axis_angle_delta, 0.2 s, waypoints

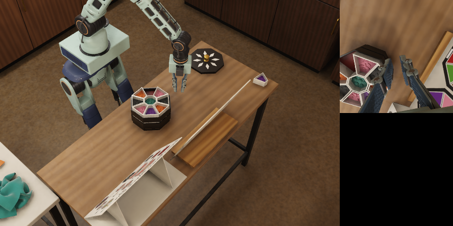R 478 107 162, -1 0 -100, 80 61 -1, 20. Base. Camera 1229 -830 1479, -41 47 -78, 75 66 1

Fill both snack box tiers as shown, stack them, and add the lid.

position: 2.1 5.9 0.0; rotation: -0.05 0.00 -1.00 11.0
base: 0.0 0.0 0.0
